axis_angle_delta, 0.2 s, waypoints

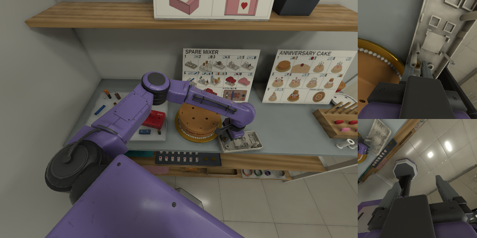R 341 -319 375, 0 0 -100, 0 -100 0, 94. L 488 -17 29, 0 1 -100, -71 -70 0, 22. Base. Head 31 55. Camera 112 37 623, 49 29 -82, 52 -86 0

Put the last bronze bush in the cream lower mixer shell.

right position: 0.0 0.0 0.0
left position: 0.0 0.0 0.1; gripper: 3.1
base: 0.0 0.0 0.0
head: -0.1 0.0
